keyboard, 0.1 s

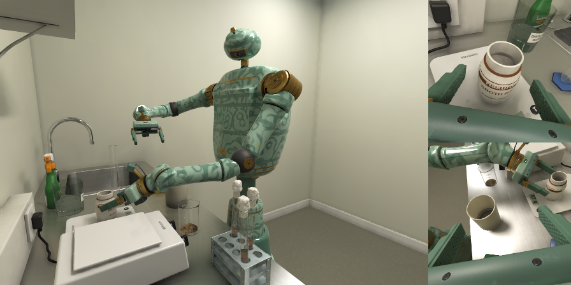R -294 146 989, 38 57 -73, -89 0 -46, 109. L -352 319 725, -89 43 11, 12 0 99, 95. Camera 406, 0 15 99, 100 0 0

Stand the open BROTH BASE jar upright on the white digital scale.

L> d14 r15 s1 e1 l1 z10
